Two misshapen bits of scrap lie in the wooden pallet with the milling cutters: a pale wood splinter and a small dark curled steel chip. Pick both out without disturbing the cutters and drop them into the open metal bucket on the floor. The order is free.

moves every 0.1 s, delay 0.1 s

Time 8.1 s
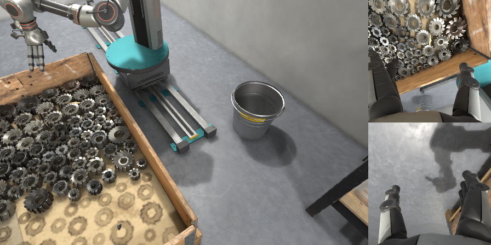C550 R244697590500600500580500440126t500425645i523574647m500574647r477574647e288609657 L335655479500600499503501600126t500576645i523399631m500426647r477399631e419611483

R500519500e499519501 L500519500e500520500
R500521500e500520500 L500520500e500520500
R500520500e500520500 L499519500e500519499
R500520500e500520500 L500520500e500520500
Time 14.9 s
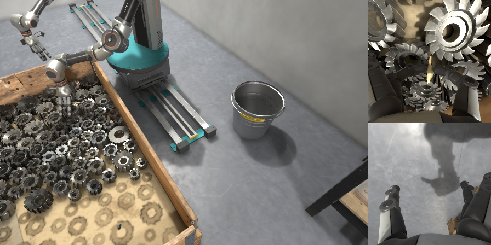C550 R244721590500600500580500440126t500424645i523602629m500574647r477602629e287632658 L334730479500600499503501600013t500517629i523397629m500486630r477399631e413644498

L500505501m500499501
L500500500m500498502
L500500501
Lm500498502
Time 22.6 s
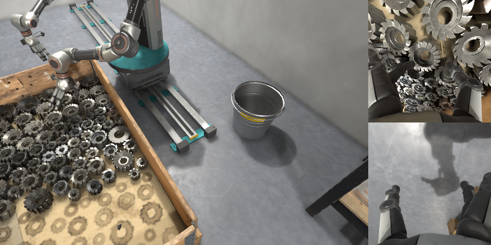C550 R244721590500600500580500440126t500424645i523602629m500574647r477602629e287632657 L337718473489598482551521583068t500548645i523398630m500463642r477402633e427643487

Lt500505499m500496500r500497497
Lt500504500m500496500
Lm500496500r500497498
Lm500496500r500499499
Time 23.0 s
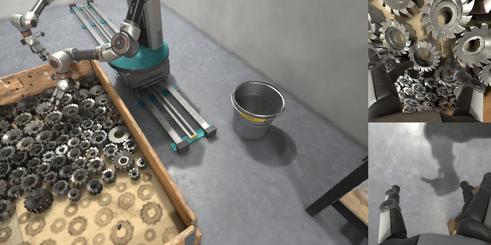C550 R244721590500600500580500440126t500424645i523602629m500574647r477602629e287632657 L337718473489598482551521583080t500554645i523398630m500457642r477397629e427643487

Lt500502500m500496500r500499499
Lt500502500m500496500r500499499
Lt500502500m500496500r500499499
Lt500502500m500496500
Lm500496500
Lt500502500m500496500
Lm500496500
L500500499m500496500
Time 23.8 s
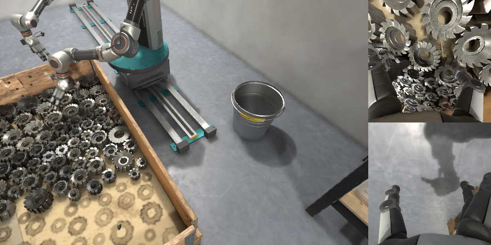C550 R244721590500600500580500440126t500424645i523602629m500574647r477602629e287632657 L337718473489598482551521583090t500557645i523398630m500449642r477397628e427643487

L500500499499498500500m500496499
L501501498498497500500t500501500m500496499
L501501498498497501500m500496499
L501501498498496501500t500501500m500496499
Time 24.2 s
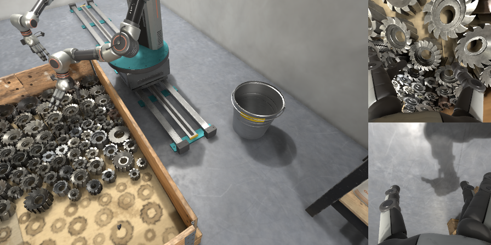C550 R244721590500600500580500440126t500424645i523602629m500574647r477602629e287632657 L337718472489597480548523585096t500558645i523398630m500444642r477397628e427644488

L502501498498496501500t500501500m500496499
L502501498498496501500m500496499
L501501498498496501500t500501500m500496499
L501501498499496501500t500501500m500496499
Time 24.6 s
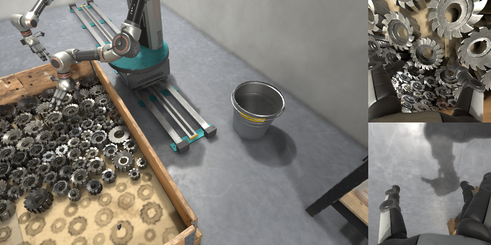C550 R244721590500600500580500440126t500424645i523602629m500574647r477602629e287632657 L338719471489596476542526587101t500558645i523398630m500440641r477397628e427645489

L501500498498496501500
L501500498498496501500t500501500m500498500
L501501498498496501500t500501500
L502501497498496501500t500501500m500499500
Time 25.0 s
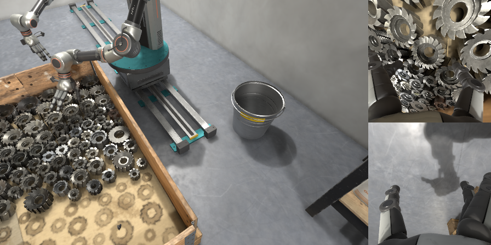C550 R244721590500600500580500440126t500424645i523602629m500574647r477602629e287632657 L338719470489596473536529588105t500559645i523398630m500437640r477397628e428646490

L502501498498496500500t500501500m500499500
L501501499498497500500t500501500m500499500
L501501499499498501500t500502500
L501501499499498501500m500499500
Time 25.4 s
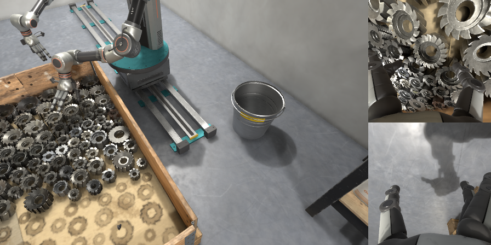C550 R244721590500600500580500440126t500424645i523602629m500574647r477602629e287632657 L339719470490595470532532589106t500560645i523398630m500436640r477397628e428646491

L501500499499498500500t500502500m500499500
L500500500t500502500
Lt500502500m500499500
Lt500502500m500499500
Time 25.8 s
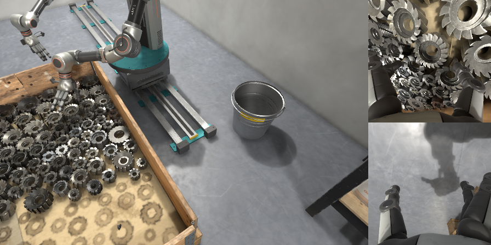C550 R244721590500600500580500440126t500424645i523602629m500574647r477602629e287632657 L339719469490595469530532590111t500564645i523398630m500435640r477397628e428647491

hold
Lt500501500i500496496m500496500
L499501499500501500500
L499502499501503500500m500496500
L498502500502504499500m500496500e499496495
L497502500502505499500m500496500
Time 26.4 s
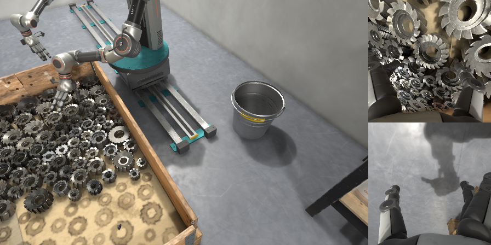C550 R244721590500600500580500440126t500424645i523602629m500574647r477602629e287632657 L338720469489595471534531589116t500564645i523396628m500430640r477397628e427646490

L496503500502506499500m500496500
L496503500502506500500m500496500
L496503499502506500500m500496500
L497504499502506499500m500496500
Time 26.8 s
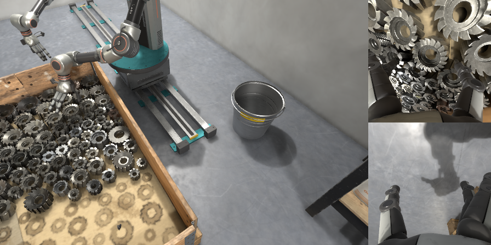C550 R244721590500600500580500440126t500424645i523602629m500574647r477602629e287632658 L337721469488596475542528586122t500564645i523396628m500425640r477397628e426645489

L497503500502505499500m500496499
L496503500502505499500m500496499
L496503500502506499500m500496499
L497503500501506499500m500496499
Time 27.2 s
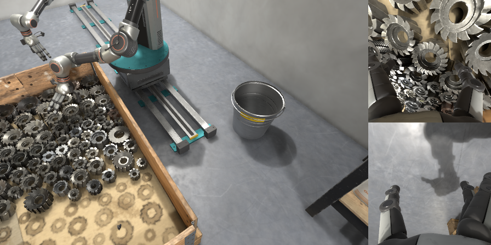C550 R244721590500600500580500440126t500424645i523602629m500574647r477602629e287633658 L335723469487597479550525583126t500564645i523396628m500420639r477397628e424644489

L498503500501503500500m500496499
L499504500501501500500m500496499
L499505500m500496499
L499505500501501500500m500496499
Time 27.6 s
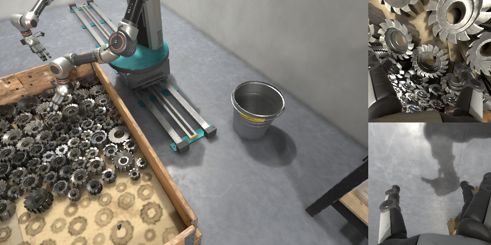C550 R244721590500600500580500440126t500424645i523602629m500574647r477602629e287633658 L334725469487597480553524582126t500564645i523396628m500415638r477397628e423643489

L500505500m500496499
L500505500500501499500m500496498
L500505500500501499500m500496498
L499504499m500496498
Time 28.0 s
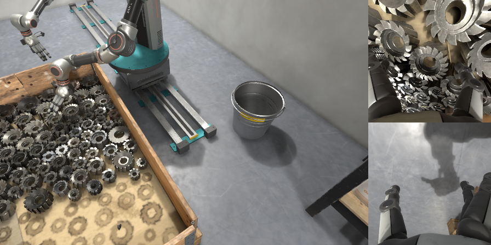C550 R244721590500600500580500440126t500424645i523602629m500574647r477602629e287633658 L334727469488597481554523581126t500564645i523396628m500410636r477397628e422644490

L499505500501501500500t500499500
L500505500t500497500m500497499
L500504500t500499499m500497498
L500503500501501499500m500497498
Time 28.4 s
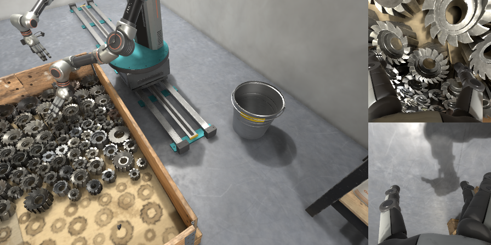C550 R244721590500600500580500440126t500424645i523602629m500574647r477602629e287633658 L334729469488598482555522581126t500563645i523396628m500406635r477397628e421644491

L500503500t500500499m500496498
L500502499500500500500m500497499
Lt500499501m500498499
L500500500t500499501m500496497
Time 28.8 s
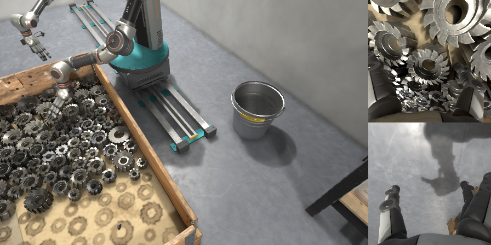C550 R244721590500600500580500440126t500424645i523602629m500574647r477602629e287633658 L334730469488598483555521581126t500562644i523396628m500402632r477397628e420643491

Lt500501501m500495497
Lt500502500
Lm500497498
L500501500
Lt500501500
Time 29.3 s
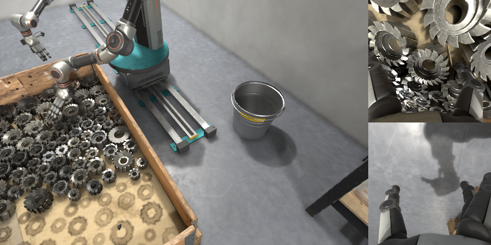C550 R244721590500600500580500440126t500424645i523602629m500574647r477602629e287633658 L334730469488598483555521581126t500563645i523396628m500396628r477397628e420644491

L500502500
L500503500m500499499
L500504500
L500504500t500498500
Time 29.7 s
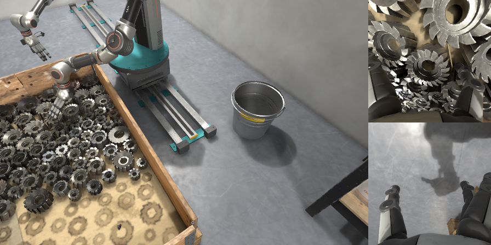C550 R244721590500600500580500440126t500424645i523602629m500574647r477602629e287632658 L334731469488598483555521581126t500564645i523396628m500396628r477397628e420644492

L500504500t500497500
L500504501
L500503501t500498499
L500502500t500500499
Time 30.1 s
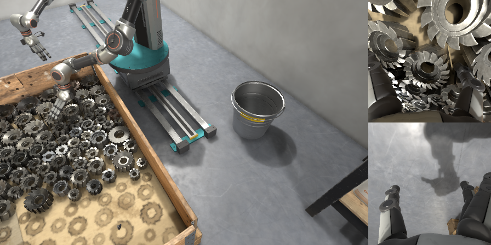C550 R244721590500600500580500440126t500424645i523602629m500574647r477602629e287633658 L334733469488598483555521581126t500561645i523396628m500395627r477397628e419644493

L500502499t500502500
L500503500t500503500
Lt500503501
L500502500499501501500
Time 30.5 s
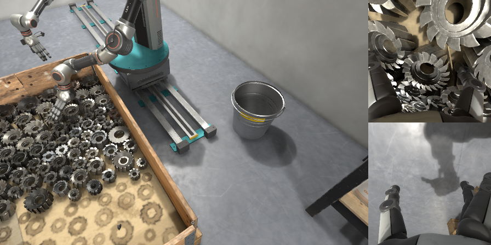C550 R244721590500600500580500440126t500424645i523602629m500574647r477602629e287633658 L334734469488598483555521581126t500563644i523396628m500395627r477397628e418644494

L499502499t500500501
L500503500
L500502500499500500500t500498500
L500502500t500499500
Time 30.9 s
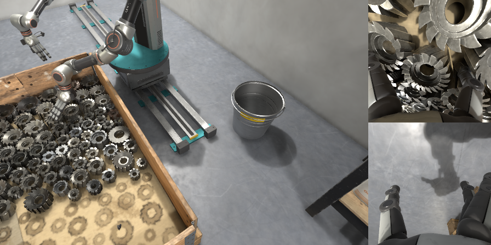C550 R244721590500600500580500440126t500424645i523602629m500574647r477602629e287633658 L334735469487598482556522580126t500564645i523396628m500395627r477397628e418645494

Lt500498499
L500502499499500501500t500499499
hold
Lt500498499
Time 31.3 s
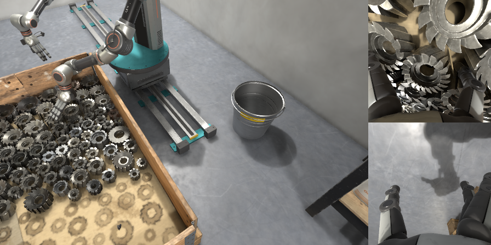C550 R244721590500600500580500440126t500424645i523602629m500574647r477602629e287632658 L334735469487597481556523580126t500564644i523396628m500395627r477397628e418645494

L500501500t500496500
Lt500494501
Lt500493502
Lt500493502
L500499499t500495503
Lt500498502
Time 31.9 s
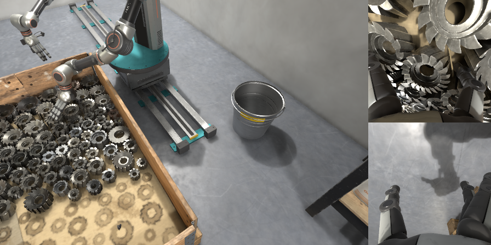C550 R244721590500600500580500440126t500424645i523602629m500574647r477602629e287633658 L334735469487597481556523580126t500559645i523396628m500395627r477397628e418645494

L499499500499499501500t500504501
L499499500t500509499
L499499499499499501500t500512497
L499499499498499501500t500513495
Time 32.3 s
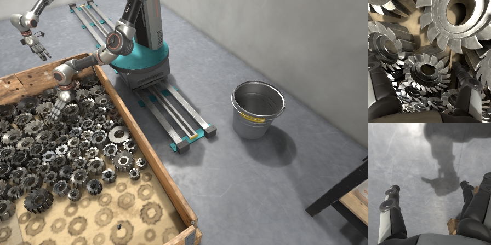C550 R244721590500600500580500440126t500424645i523602629m500574647r477602629e287633658 L333734469486597480555524580126t500562646i523396628m500395627r477397628e419645494

L499499500498500501500t500505498
L499499500499500501500t500498500
L499500500499499501500t500492502
Lt500490502
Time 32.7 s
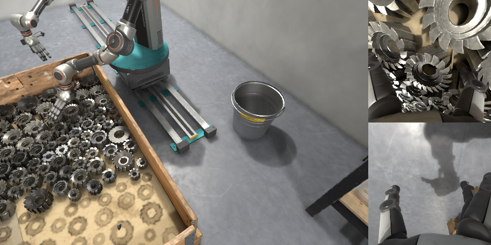C550 R244721590500600500580500440126t500424645i523602629m500574647r477602629e287632658 L333734468485596478554527580126t500567644i523396628m500395627r477397628e420645494

L500500500t500492502
Lt500496500
Lt500499499
Lt500504497
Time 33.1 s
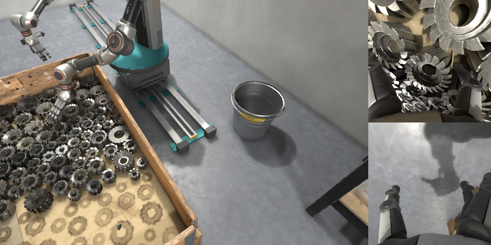C550 R244721590500600500580500440126t500424645i523602629m500574647r477602629e287632658 L333734468485596477553528580126t500560645i523396628m500395627r477397628e420645494

Lt500506496
L500498500t500504497
Lt500501498
L499497501t500495500e500497496
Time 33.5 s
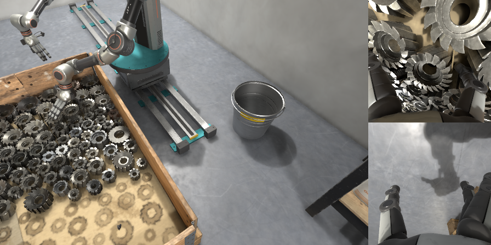C550 R244721590500600500580500440126t500424645i523602629m500574647r477602629e287633658 L333733468485596477553528580126t500563642i523396628m500395627r477397628e420645494

L499497500t500490502
L499496500t500488503
L500497500t500488504
L500498499t500493505
